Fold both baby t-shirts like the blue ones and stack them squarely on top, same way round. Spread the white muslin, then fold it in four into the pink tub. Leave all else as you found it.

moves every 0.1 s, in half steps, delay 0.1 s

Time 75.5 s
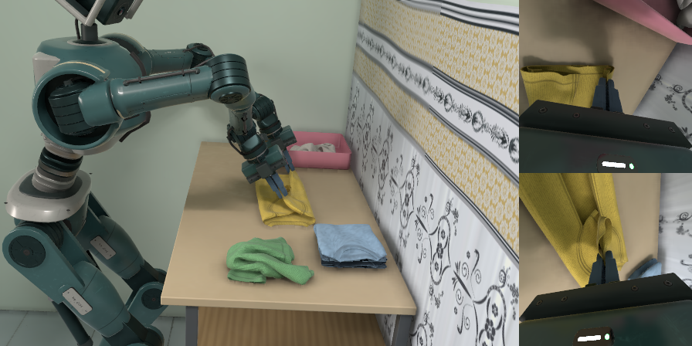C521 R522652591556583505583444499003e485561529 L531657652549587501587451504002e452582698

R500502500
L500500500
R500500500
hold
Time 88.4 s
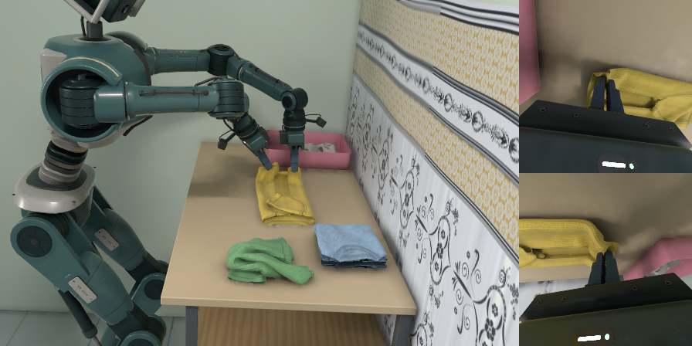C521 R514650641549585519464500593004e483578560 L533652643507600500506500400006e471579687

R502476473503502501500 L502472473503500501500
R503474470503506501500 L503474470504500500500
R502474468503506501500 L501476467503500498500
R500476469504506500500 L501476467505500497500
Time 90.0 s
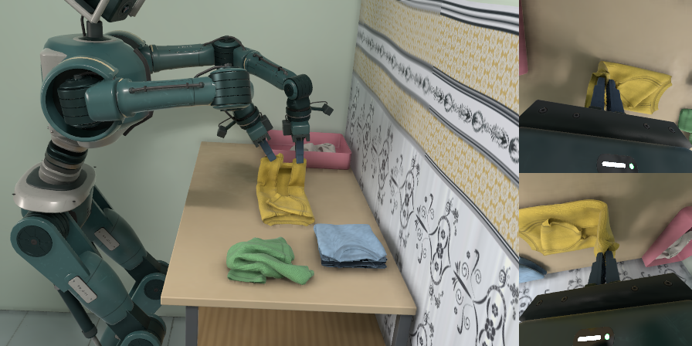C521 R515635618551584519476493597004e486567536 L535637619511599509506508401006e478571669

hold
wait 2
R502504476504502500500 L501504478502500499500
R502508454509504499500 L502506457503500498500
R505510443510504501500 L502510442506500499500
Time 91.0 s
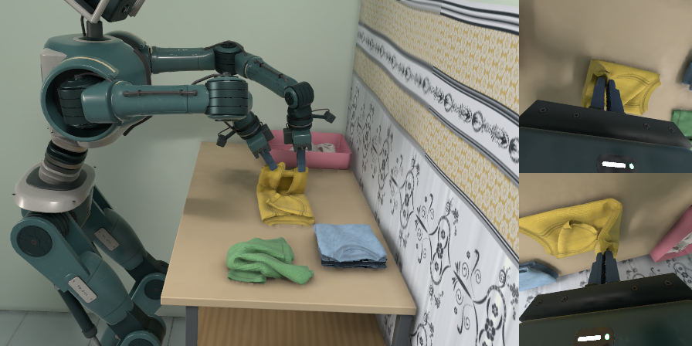C521 R516638606552582524479485597004e485570521 L535639607512598513506512401006e480573656

R503514458510504501500 L503514458505500497500e499502449
R503516463507504500500 L502514461505500497500
R502518466507504500500 L502516466503500498500
R503518467507502500500 L502518468503500498500
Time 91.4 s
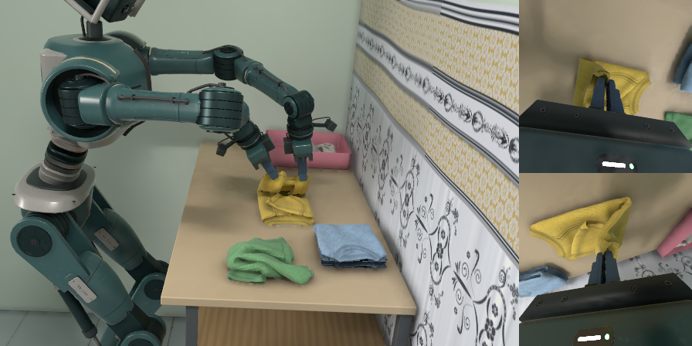C521 R516641597552581528483478596004e482573511 L536642598514598516507516401006e480574645

R502520466510502501500 L502520468505500497500
R502520468510504501500 L503520470506500499500
R501522471508504502500 L501524471506500499500
R502524476507504500500 L502526473
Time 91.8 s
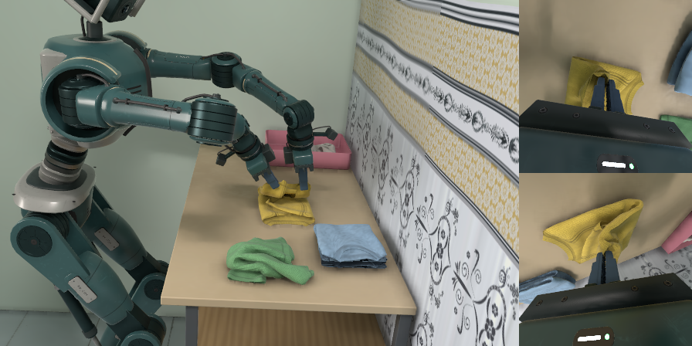C521 R517645590553579531485472595004e479577503 L536646592515597520507519402005e479578636

R503526477509502499500 L502524476503500498500
R501528478510502501500 L501526478505500497500
R502526480508504502500 L502524480505500497500
R502516487 L502516487
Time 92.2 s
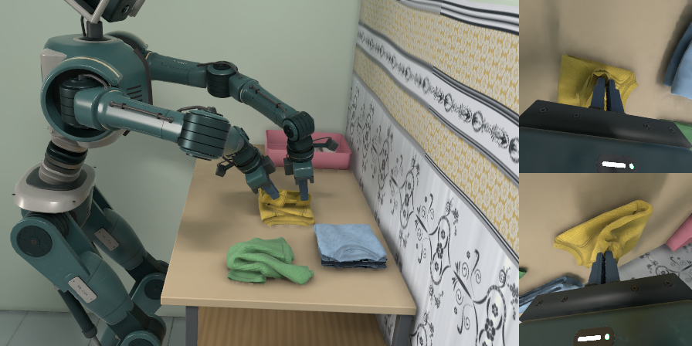C521 R517650585553577535487466593004e476581497 L536651587516596523507522403005e477583627

R501506497502500499500 L501506497
R500500500
hold
hold
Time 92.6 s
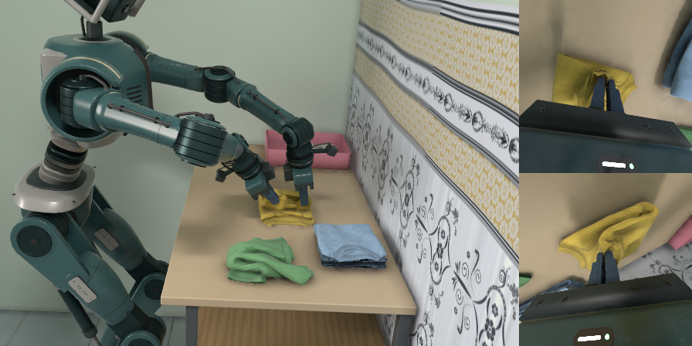C521 R517652584553576537488464593004e475583495 L537653585517596524507523403005e475585624

hold
hold
R501498502
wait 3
R500502496497502499504 L500502496498500501505
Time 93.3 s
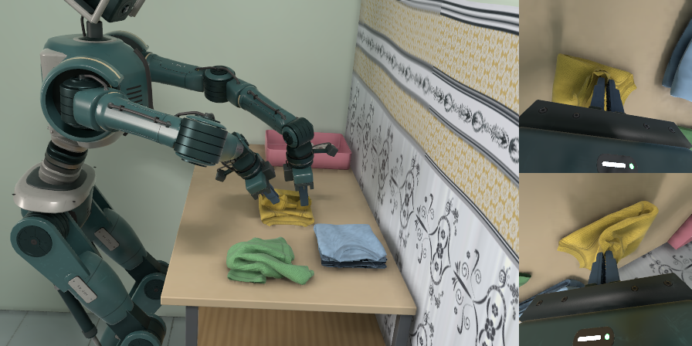C521 R517652584553576536488464593004e475583495 L537653585517596524507523403005e475585624

R500504493496502500508 L500504493498500501506
R499504494496502500500 L500504493497500499500
R500502496495502499506 L500502496497500499506
R501502497495502499500 L501500497497500499500
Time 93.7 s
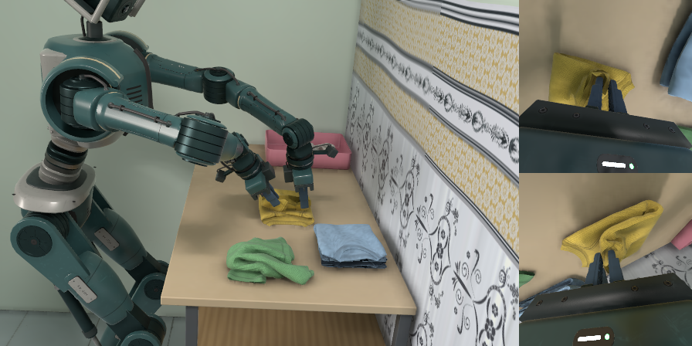C521 R517652583554577534489467594016e475583496 L537654584517596523507522403016e475585623

R501502497493502500512 L501500497496502500512
R499500498490502499500 L501500497493502500500
R498498501486502499515 L501500502490500499515
R499498503483502499500 L499500503488500500500
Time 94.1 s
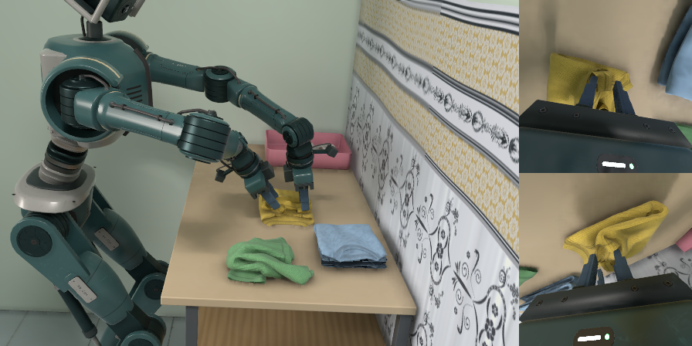C521 R517653582555579527490474596039e477582499 L537654584517597518507517402038e476585627

R501498502482504497515 L498498501488502500515
R498498501482504497500e518482533 L498496501488502500500
R497496502483504499515 L499496503488500500515
R499494505483504499500 L499494505488500500500
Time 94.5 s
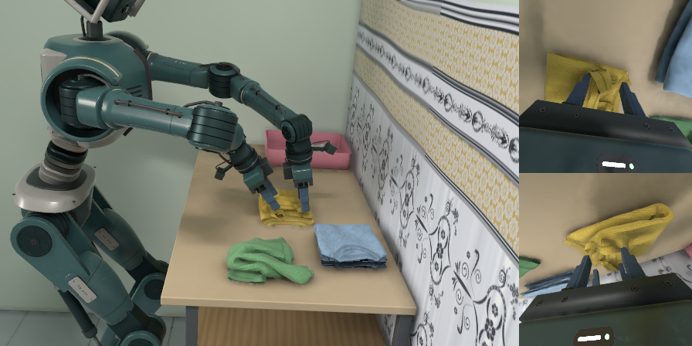C521 R517652583556581516492486599058e480579504 L536654584518598510506510401058e478584632

R499494505483502499500 L498494504488502500500
R498496504
hold
hold
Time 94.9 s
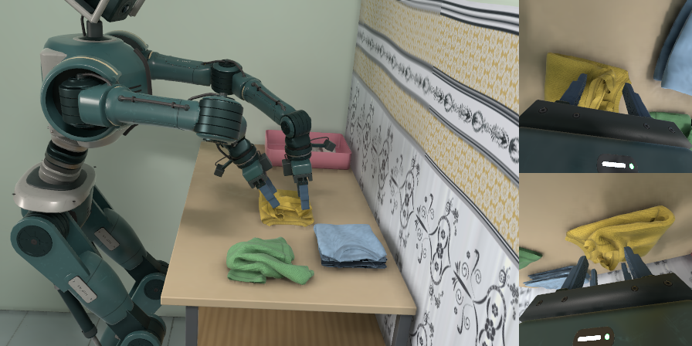C521 R517651584557582508493495600065e482577510 L536653585518598504505503400065e479583639

hold
hold
R497510502497502499500 L493510504498500501500
R493520504495502499500 L485520507497500502500
R493524507492502498500 L484526508495500503500e504504518
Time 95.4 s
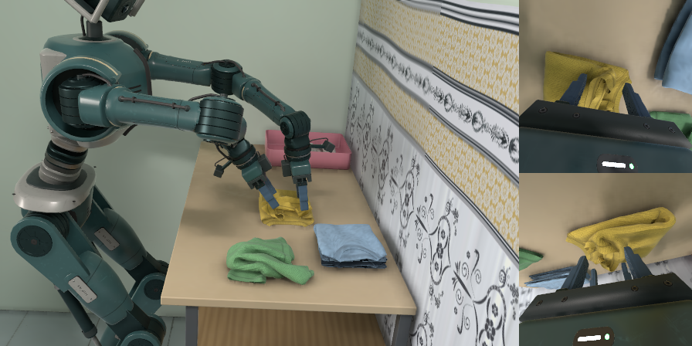C521 R516652584557582507494496600065e482577511 L535654585517598504505503400065e479583639

R491522505493502497500 L485524502496500505500
R494518501495502499500 L488518500498500504500
R496512500495502499495 L493512500497500502495
R498506497 L496508498498500501500
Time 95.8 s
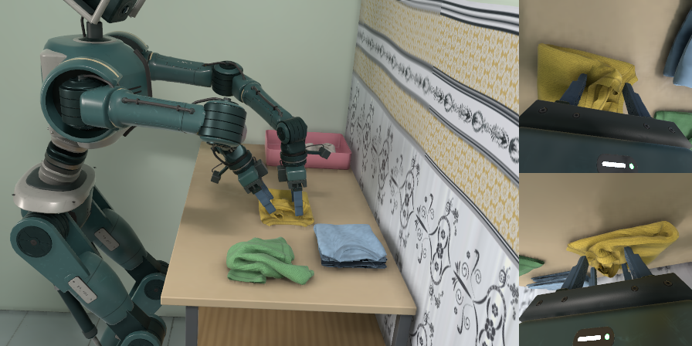C521 R515656585558581503495500600065e484580515 L532658585515599501505500400065e480584642

R499504494497502499493 L499504494498500501492
R502502487 L500502484
R501502483500500500496 L500500481500500500497
R501502478 L500500474
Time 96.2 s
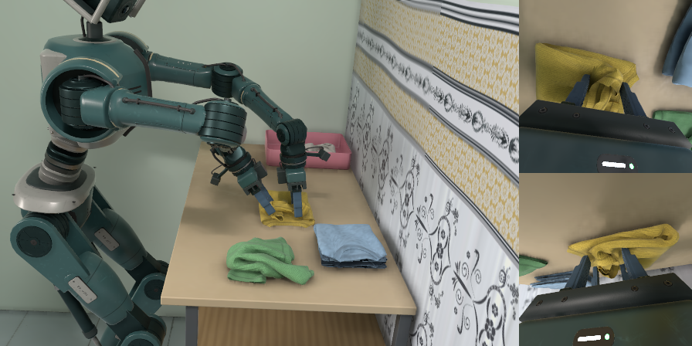C521 R515657582559581501496502600053e483581515 L532659583514599500505499400052e479586640

R500500474500500500494 L500500469500500500496
R502500473 L502502468
R503500470500500500497 L502502468500500500496
R502502468 L501500467
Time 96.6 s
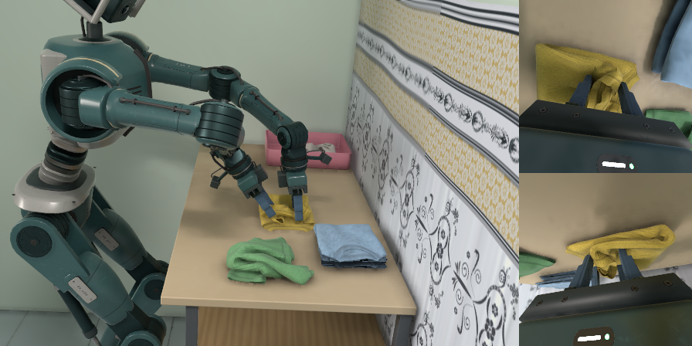C521 R515657578559581501496502600044e482580511 L532659578514599500505499400044e478587635

R502502468500500500495 L501500467500500500495
R501500471 L501500471
R502500473500500500496 L502500476500500500496
R500500474 L501500483
